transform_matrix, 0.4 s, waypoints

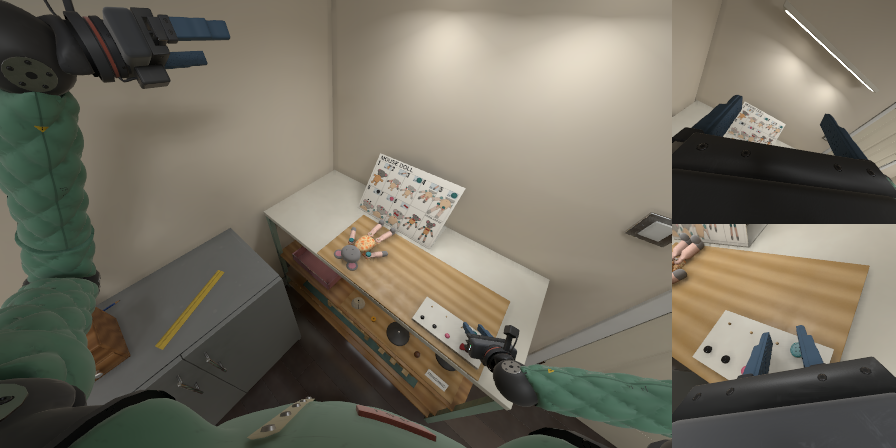R 432 -418 865, 80 -7 -60, -8 -100 0, 35. L 578 245 1559, 76 -64 -7, -58 -73 37, 110. Base. Camera 138 4 1619, 69 5 -72, 7 -100 0
right matrix: 0.599 -0.085 0.796 0.432 -0.053 -0.996 -0.067 -0.418 0.799 -0.002 -0.601 0.865; gripper: 0.035
left matrix: 0.290 -0.576 0.764 0.578 0.243 -0.728 -0.641 0.245 0.926 0.372 -0.071 1.559; gripper: 0.110
base: 0.000 0.000 0.000

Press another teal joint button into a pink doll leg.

right matrix: 0.579 -0.050 0.814 0.415 -0.028 -0.999 -0.042 -0.428 0.815 0.002 -0.580 0.860
left matrix: 0.290 -0.576 0.764 0.578 0.244 -0.728 -0.641 0.245 0.925 0.372 -0.071 1.559
